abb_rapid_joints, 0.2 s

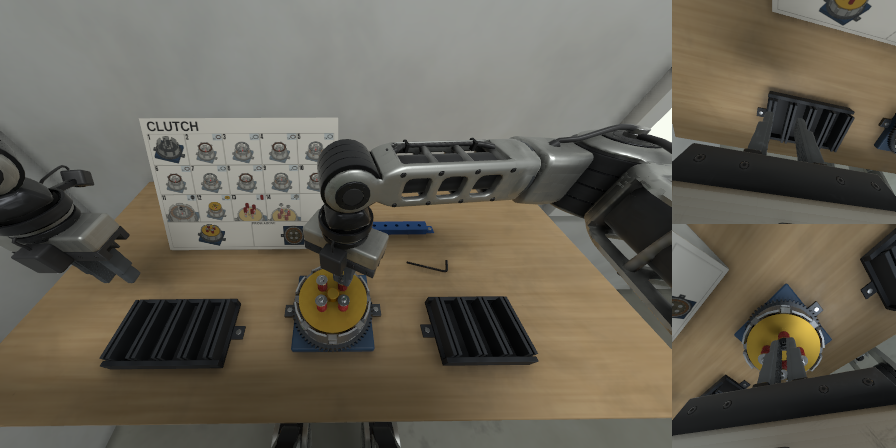R joints 84 19 -89 116 84 -92 125, 321 -12 960, 0 0 -100, -47 -88 0, 9. L joints 22 90 -21 128 90 -91 38, 310 360 982, 0 0 -100, 0 -100 0, 30. Torso joints 436. Base. Head 0 47. Camera 120 0 1309, 68 0 -73, 0 -100 0
T_ROB_R: MoveAbsJ [84.0,19.0,-88.7,116.4,84.4,-92.1,125.5], vmax, fine, tool0;
T_ROB_R: g_MoveTo 8.7;
T_ROB_L: MoveAbsJ [21.9,89.7,-21.5,127.6,90.0,-90.7,37.6], vmax, fine, tool0;
T_ROB_L: g_MoveTo 30.2;
Set_torso [436.1];
Set_base [0.0,0.0,0.0];
Set_head [0.1,47.0];

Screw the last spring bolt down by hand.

T_ROB_R: MoveAbsJ [82.5,19.1,-87.7,116.5,83.3,-92.8,154.7], vmax, fine, tool0;
T_ROB_R: g_MoveTo 0.0;
T_ROB_L: MoveAbsJ [21.7,89.7,-21.6,127.6,89.8,-90.5,37.6], vmax, fine, tool0;
Set_torso [437.3];
